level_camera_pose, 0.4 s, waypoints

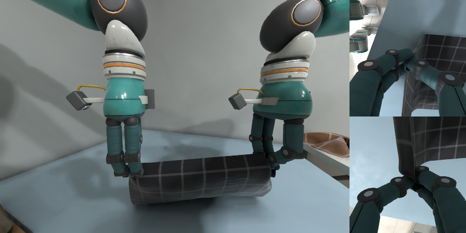R 183 118 207, 1 100 0, 1 0 100, 0, tips 0 2 141, 12 1 146, -12 6 149. L -73 116 188, 1 100 1, -8 -1 100, 0, tips 0 4 145, 12 -2 146, -12 -2 147. Base. Head -5 8. Camera 198, 0 14 99, 100 0 0
R546530302501600500501500600000t500500500i500500500m500500500 L482529297501600501492499600000t500500500i500500500m500500500 B500500500 E500500

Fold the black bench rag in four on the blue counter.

R546529310501600500498500600000t500520486i500479487m500473484 L482529306500600500495500600000t500473482i500522488m500524486
